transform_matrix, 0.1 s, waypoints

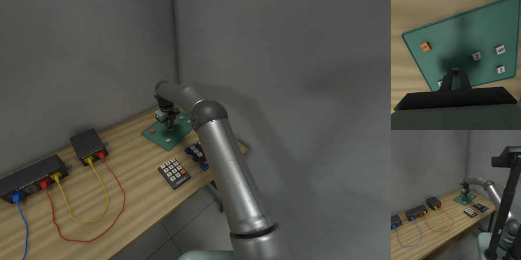R 676 287 43, 0 0 -100, 69 -73 0, 18. Base. Head 0 45. Camera 15 151 682, 71 0 -71, 1 -100 0
matrix: 0.728 0.686 0.003 0.676 0.686 -0.728 -0.002 0.287 0.000 0.003 -1.000 0.043; gripper: 0.018
base: 0.000 0.000 0.000
head: 0.006 0.784

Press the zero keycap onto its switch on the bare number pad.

matrix: 0.733 0.680 0.013 0.624 0.680 -0.733 0.004 0.238 0.012 0.006 -1.000 0.065; gripper: 0.000
head: 0.009 0.781
